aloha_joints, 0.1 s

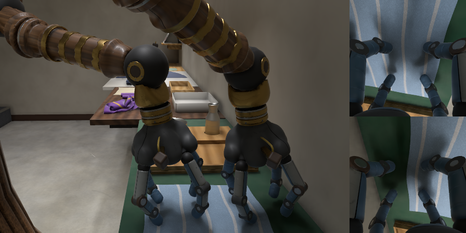R joints 48 64 -114 78 56 -55 -86, 723 -294 825, 20 -1 -98, -67 73 -14, 76, tips 0 -48 179, 50 -1 178, -1 48 179, -48 0 179. L joints -87 44 75 62 -48 -69 72, 541 -289 826, 20 -1 -98, -72 -69 -14, 90, tips 0 54 179, 53 0 179, 0 -55 179, -55 0 179. Torso joints 544. Base. Camera 503 -835 1159, 6 96 -26, 100 -6 1
[-1.515, 0.772, 1.304, 1.078, -0.841, -1.210, 1.251, 0.46, 0.000, 0.054, 0.179, 0.053, 0.000, 0.179, 0.000, -0.055, 0.179, -0.055, 0.000, 0.179, 0.830, 1.109, -1.998, 1.370, 0.980, -0.966, -1.495, 0.39, 0.000, -0.048, 0.179, 0.050, -0.001, 0.178, -0.001, 0.048, 0.179, -0.048, 0.000, 0.179, 0.544, 0.000, 0.000, 0.000]

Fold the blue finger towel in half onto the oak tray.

[-1.519, 0.769, 1.304, 1.080, -0.842, -1.209, 1.255, 0.42, 0.000, 0.049, 0.179, 0.047, 0.000, 0.179, 0.000, -0.050, 0.179, -0.050, 0.000, 0.179, 0.837, 1.106, -2.002, 1.378, 0.971, -0.964, -1.489, 0.35, 0.000, -0.043, 0.179, 0.045, 0.000, 0.179, 0.000, 0.044, 0.179, -0.043, 0.000, 0.179, 0.544, 0.000, 0.000, 0.000]
